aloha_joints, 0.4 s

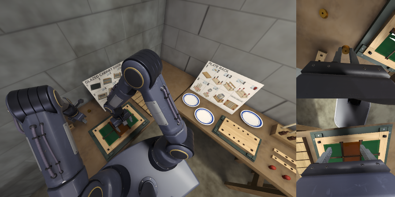R joints -42 47 -12 111 -8 43 24, 330 -8 110, -17 -5 -98, -29 96 0, 91. L joints -20 56 -42 89 21 42 109, 523 257 69, 0 0 -100, -77 -64 0, 23. Torso joints 582. Base. Camera 38 -32 768, 52 -27 -81, -46 -89 0
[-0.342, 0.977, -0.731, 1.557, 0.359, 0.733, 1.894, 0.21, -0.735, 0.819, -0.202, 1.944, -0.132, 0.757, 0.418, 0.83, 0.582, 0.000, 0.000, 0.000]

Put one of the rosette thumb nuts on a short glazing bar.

[-0.660, 0.949, -0.781, 1.866, 0.492, 0.597, 2.236, 0.14, -0.806, 0.492, -0.375, 2.384, -0.306, 0.474, 0.451, 0.83, 0.582, 0.000, 0.000, 0.000]
